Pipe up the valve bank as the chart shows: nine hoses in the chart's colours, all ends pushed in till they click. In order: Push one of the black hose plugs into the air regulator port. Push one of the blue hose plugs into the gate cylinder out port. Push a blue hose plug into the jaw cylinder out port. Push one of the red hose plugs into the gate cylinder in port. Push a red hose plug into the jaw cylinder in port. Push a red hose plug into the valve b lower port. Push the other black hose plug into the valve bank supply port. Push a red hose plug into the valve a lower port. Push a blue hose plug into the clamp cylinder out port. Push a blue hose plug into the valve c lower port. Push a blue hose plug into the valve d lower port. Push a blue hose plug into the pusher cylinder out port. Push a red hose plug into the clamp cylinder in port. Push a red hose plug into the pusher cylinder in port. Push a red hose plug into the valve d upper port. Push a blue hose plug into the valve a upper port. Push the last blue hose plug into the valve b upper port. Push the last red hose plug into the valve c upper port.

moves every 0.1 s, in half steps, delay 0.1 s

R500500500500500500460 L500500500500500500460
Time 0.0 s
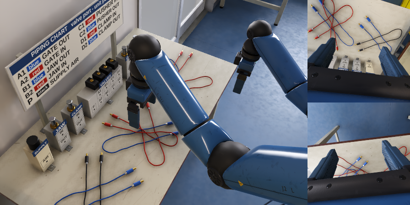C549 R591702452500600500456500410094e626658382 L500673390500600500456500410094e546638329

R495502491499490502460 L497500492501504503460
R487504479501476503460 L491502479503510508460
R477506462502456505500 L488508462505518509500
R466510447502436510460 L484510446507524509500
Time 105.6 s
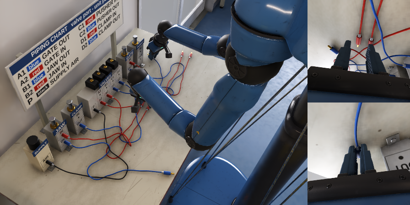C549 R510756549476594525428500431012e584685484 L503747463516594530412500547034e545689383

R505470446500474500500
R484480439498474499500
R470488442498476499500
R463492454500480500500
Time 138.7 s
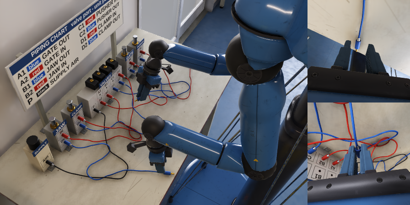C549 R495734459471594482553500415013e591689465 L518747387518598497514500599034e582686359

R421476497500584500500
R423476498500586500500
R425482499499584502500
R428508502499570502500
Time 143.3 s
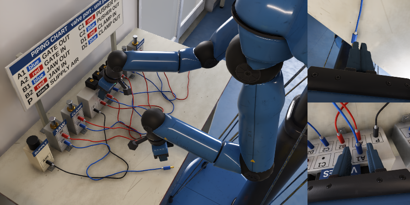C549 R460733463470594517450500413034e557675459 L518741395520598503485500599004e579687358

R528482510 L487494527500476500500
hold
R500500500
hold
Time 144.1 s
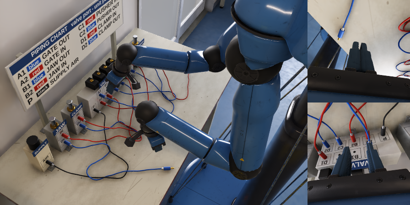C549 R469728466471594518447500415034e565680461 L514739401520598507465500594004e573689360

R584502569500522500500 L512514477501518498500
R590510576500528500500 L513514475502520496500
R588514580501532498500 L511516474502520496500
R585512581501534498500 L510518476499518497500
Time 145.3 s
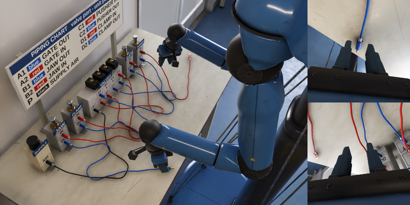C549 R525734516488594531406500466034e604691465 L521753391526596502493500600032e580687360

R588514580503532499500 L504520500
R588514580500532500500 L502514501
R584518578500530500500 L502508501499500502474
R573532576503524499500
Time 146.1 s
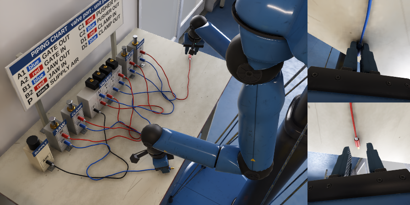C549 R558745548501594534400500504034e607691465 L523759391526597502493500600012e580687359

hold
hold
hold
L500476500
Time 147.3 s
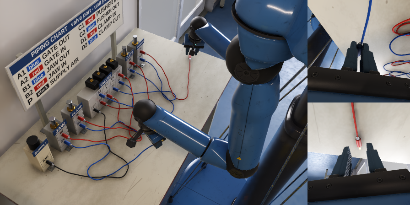C549 R559747549502594534400500504034e607691466 L512738409521597514441501580012e569690362

L443482589502416501500
L443482589502416501500
L443480589502418501500
L442480588500418500500
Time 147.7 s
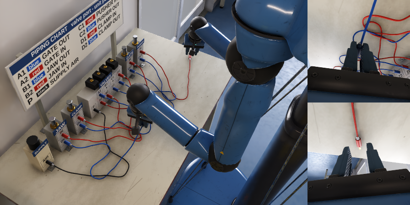C549 R559747549502594534400500504034e607691466 L499734429507597524404500528012e558691367

L442482587500416500500
L443482585502416501500
L443480585502416501500
L444480583502418501500
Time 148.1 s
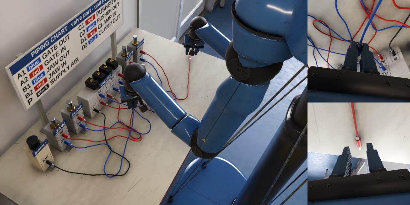C549 R559747549502594534400500504034e607691466 L486730448491597524406500465012e547690379

L445486581500420500500
L444514572500434500500
L448542558502452501500
L464550535502472501500
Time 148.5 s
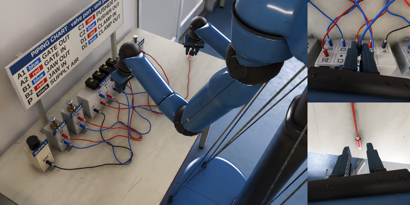C549 R559747549502594534400500504034e607691466 L474729466479597515441500419012e535685396

L479542515
L492524503
hold
L501500498
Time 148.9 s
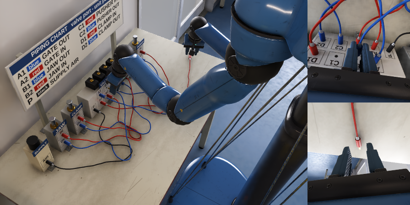C549 R559747549502594534400500504034e607691466 L468738471478597512451500413012e531682401

hold
hold
hold
R499504502500502500496 L494498504
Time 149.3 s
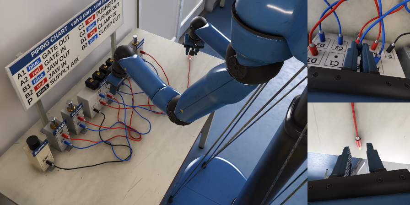C549 R559747549502594534400500504034e607691466 L468738471477597513451500413012e531682401

R500510504 L487498505
R500512504497502501500 L484498508
R500514506 L482500512
R500514506498502499500 L480496511501500503500
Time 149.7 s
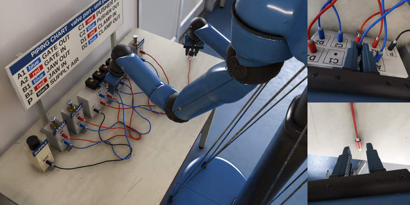C549 R559749550502594533400500505030e606691467 L465738472478597512451500413012e529680403

R500514506498502499500 L478494510502500505500
R500514506 L478494512504500506500
R500514506497502501500 L475492513
R498516506 L474490515
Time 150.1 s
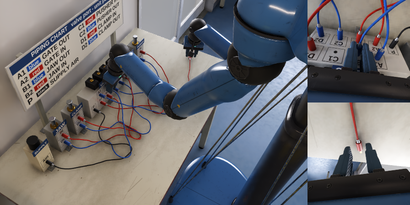C549 R559752551502595532400500506030e605691469 L464738473478597513451500413012e527679404

R497516507 L478490512503498508500
R498516506 L477488514
R498516506 L478488512
R498516504 L489492506505500504500
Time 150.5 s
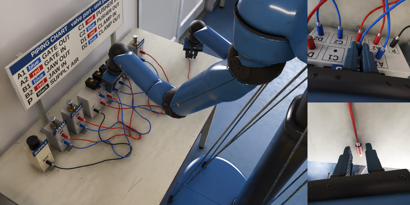C549 R559755552502595531400500507030e604691470 L463738474478597512451499413012e526678405

R497512503 L497496501504500502500
R497510501 L500496500
R500506500 L497498501501500503500
R502502501
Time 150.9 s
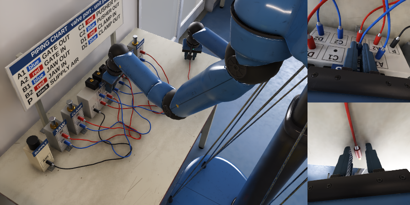C549 R558758553502595531400500507030e603691471 L463738474478597513451500413012e527679404

hold
hold
R498500499500500500477
hold
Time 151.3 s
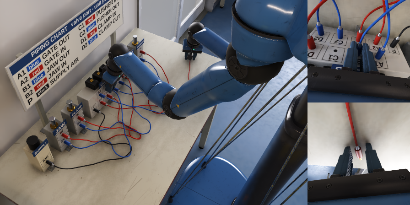C549 R559758553502595531400500507030e603691471 L463738474478597513451500413012e527679404

hold
hold
hold
hold
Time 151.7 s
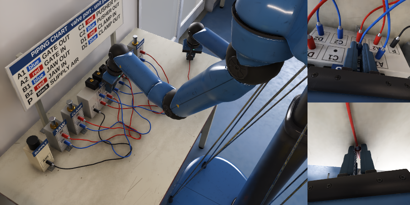C549 R559758553502595531400500507013e603691471 L463738474478597513451500413012e527679404

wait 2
R500474500 L498496499500500500518
R499448497
R485426485500494500500
R466416468500486500500 L500494500
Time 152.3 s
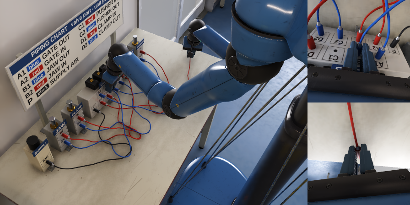C549 R559753553502595531400500507013e604691470 L463738474478597513451500413012e527679404

R440436447499476497500 L506482496
R420464428498468499500 L515470489
R410478419500464500500 L524456473
R409482417500464500500 L527446457
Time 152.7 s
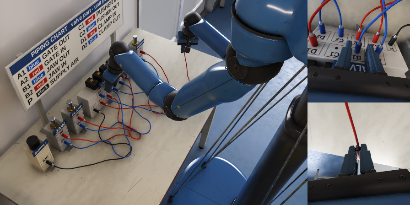C549 R546739542497595531401500490013e604691468 L464734473478597513451500413030e528680403

R407482416497462501500 L518460436
R408482414497462501500 L508480419
R408482414499462502500 L499492409
R407482416500462500500 L495498409
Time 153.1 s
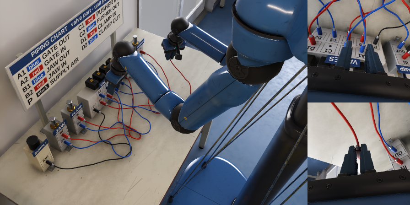C549 R526735523489595529407501463013e601691467 L469726459477597513451500413030e534685393

R407484416498462499500 L495502409
R405482415497464501500 L495502409
R408482414499464502500 L496500410
R408482414499462502500 L496500410
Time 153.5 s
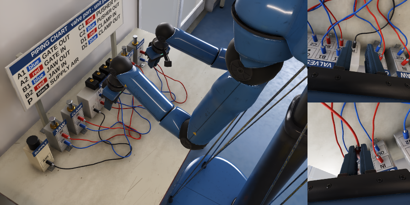C549 R503730502480595524423501436013e589689468 L467725436478597513451501413030e542689380

R408482414497462501500 L495500409
R410486419498464499500 L494500411
R416514437500470500500 L495502413
R426542460499478502500 L496500420
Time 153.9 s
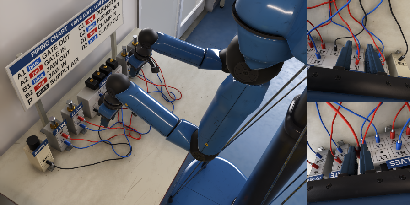C549 R483728484475595518444501417013e575684466 L466725416478597513451501413030e549691373

R450548486499488502500 L497500440
R473542502 L499500461
R491524507 L500500480
R500508504
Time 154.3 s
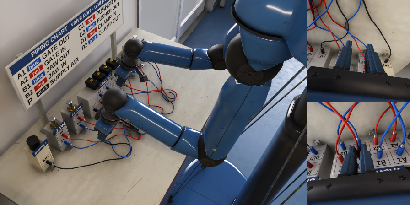C549 R474737481473595516451501413013e569682466 L466726405478597513451501413030e551691371

hold
L500498500
hold
R495500502
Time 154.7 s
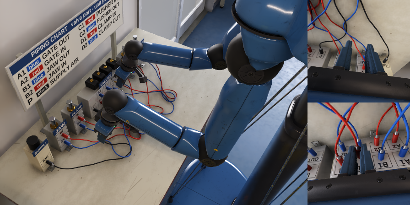C549 R474738482473595516451500413013e569682466 L466725404478597513451500413030e551691371

R489500506
R485500511
R482498512
R483496510501500503500
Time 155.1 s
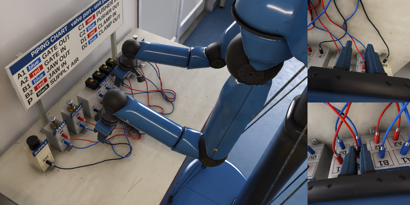C549 R471738483473595515451500413013e567681467 L466725404478597513451500413030e551691371

R479496513502500505500
R479494513502500505500
R477492514
R474492515503500508500
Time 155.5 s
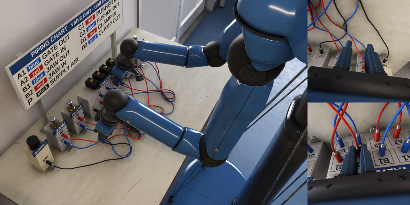C549 R470738484473595515451500413013e565680467 L466725404477597513451500413030e551691371

R475490513
hold
R480490511
R489494506502500505500
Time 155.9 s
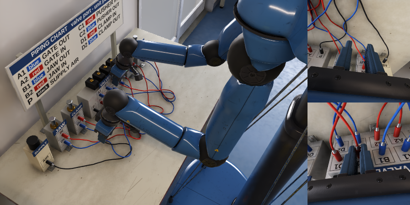C549 R469738484473595515451500413013e564679468 L466725404477597513451500413030e551691371

R497496501501500503500
R500498500
hold
hold
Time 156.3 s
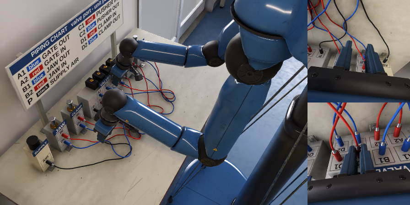C549 R469738484473595515451500413013e565680468 L465725404478597513451500413030e551691371

R497498501500500500518
hold
hold
R500498500
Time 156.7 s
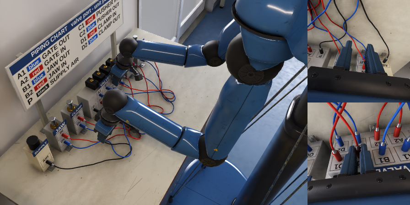C549 R469738484473595515451500413018e564679468 L466725404478597513451500413030e551691371

hold
hold
hold
hold
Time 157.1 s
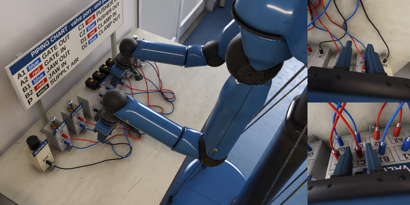C549 R469738484473595515451500413031e565679468 L466725404478597513451500413030e551691371

R503496499
R510480496
R524460490
R550446488
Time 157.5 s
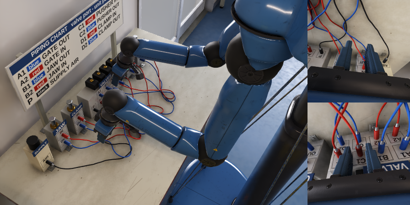C549 R471735484473595515451500413031e566680467 L466726404478597513451500413030e551691371

R579444492499500497500
R601462503
R614482513498502495500
R616494518496502494500
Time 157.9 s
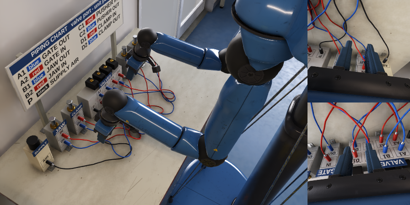C549 R489725483474595515451500413031e579686466 L466725404478597513451500413030e551691371

R607498519498500495500
R583500513
R555500508499500497500
R529500503
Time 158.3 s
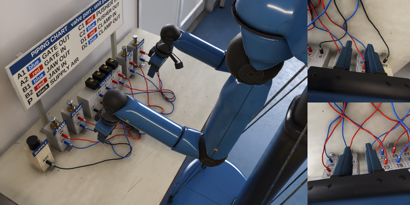C549 R511724487476596513451500413031e600691465 L466725404478597513451500413030e551691371

hold
hold
R499500502
hold
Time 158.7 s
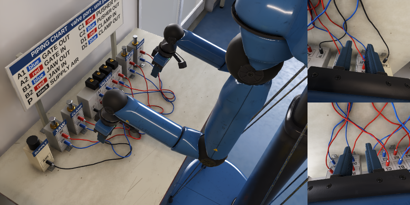C549 R512724487477596513451500413031e601691465 L466725404478597513451500413030e551691371

hold
hold
hold
hold
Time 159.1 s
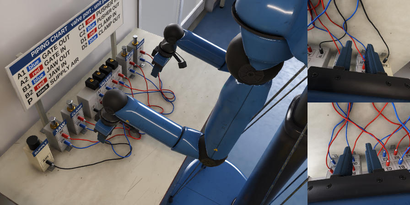C549 R512724487477596513451500413031e601691465 L466725404478597513451500413030e551691371

hold
hold
hold
hold
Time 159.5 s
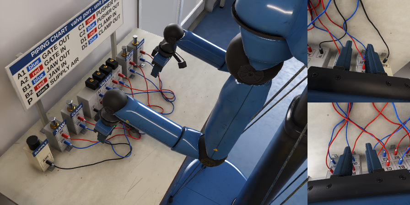C549 R512724487477596513451500413031e601691465 L466725404478597513451500413030e551691371

done
